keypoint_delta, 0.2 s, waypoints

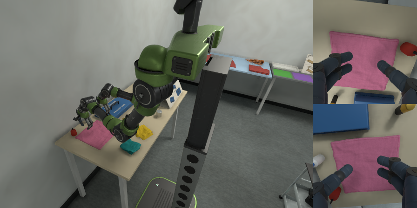R -380 854 1120, 0 100 -1, 90 0 -44, 42, tips 0 -30 145, 12 29 146, -12 29 146. L -463 855 945, 0 100 0, -91 0 41, 43, tips 0 30 146, 12 -29 147, -12 -29 147. Base. Camera 1014, 3 56 83, 100 -6 0

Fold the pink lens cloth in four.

R500520500496500502504500498t500499500i500500500m500500500 L500520500504500498496500502t500500500i500500501m500500501 B500500500
